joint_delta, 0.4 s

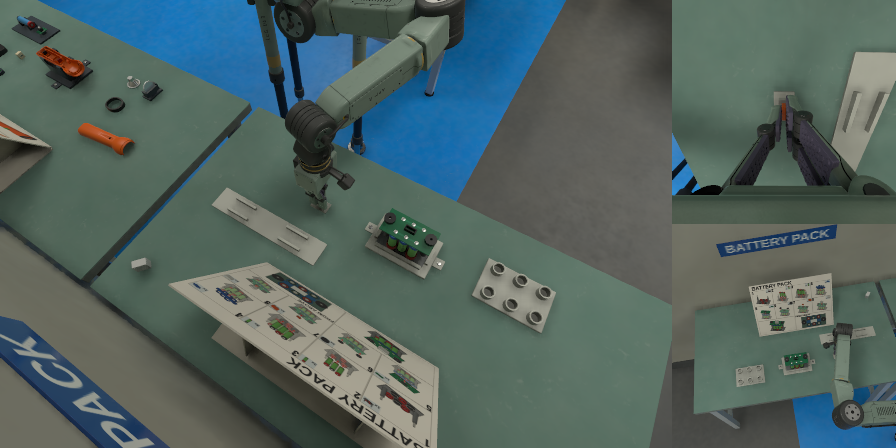R joints -69 105 88 113 75 86 -108, 666 85 35, 0 0 -100, 90 -43 0, 4. Torso joints 580. Base. Camera 1083 181 757, -44 -6 -90, -10 100 -3

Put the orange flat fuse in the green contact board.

R499505493498493505502496 B500500500
